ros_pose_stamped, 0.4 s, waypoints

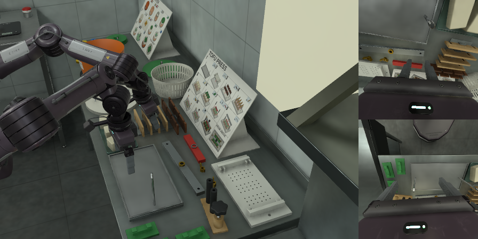R 452 -228 235, 0 0 -100, 0 100 0, 110. L 644 13 148, 26 0 -96, 1 100 0, 35. Base. Camera 235 -1109 1008, 34 74 -58, 90 -43 -2
right_pose: {position: {x: 0.4518, y: -0.2277, z: 0.2353}, orientation: {x: 0.000, y: -1.000, z: 0.000, w: 0.001}}
right_gripper: {position: 0.1100}
left_pose: {position: {x: 0.6442, y: 0.0131, z: 0.1479}, orientation: {x: 0.003, y: 0.991, z: 0.001, w: 0.133}}
left_gripper: {position: 0.0350}
base: {forward: 0.0000, left: 0.0000, turn_left: 0.000}

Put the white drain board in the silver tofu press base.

right_pose: {position: {x: 0.4517, y: -0.2280, z: 0.2352}, orientation: {x: 0.000, y: -1.000, z: 0.000, w: 0.000}}
left_pose: {position: {x: 0.6598, y: -0.0043, z: 0.1105}, orientation: {x: 0.003, y: 0.989, z: -0.001, w: 0.148}}
